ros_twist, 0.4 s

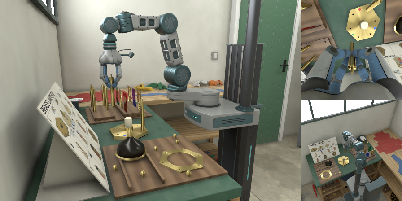R 574 0 232, 0 -1 -100, 82 57 -1, 12, tips 0 -15 156, 15 0 157, 0 16 157, -15 0 157. Base. Camera 693 1013 394, -28 -93 -24, -96 30 -1

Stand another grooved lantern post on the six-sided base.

twist: {linear: {x: -0.088, y: 0.193, z: -0.017}, angular: {x: 0.00, y: -0.01, z: -0.68}}
gripper: {position: 0.000}
thumb: {thumb_x: 0.000, thumb_y: 0.000, thumb_z: 0.000}
index: {index_x: 0.000, index_y: 0.000, index_z: 0.000}
middle: {middle_x: 0.000, middle_y: 0.000, middle_z: 0.000}
ring: {ring_x: 0.000, ring_y: 0.000, ring_z: 0.000}
cmd_vel: {linear: {x: 0.000, y: 0.000}, angular: {z: 0.000}}
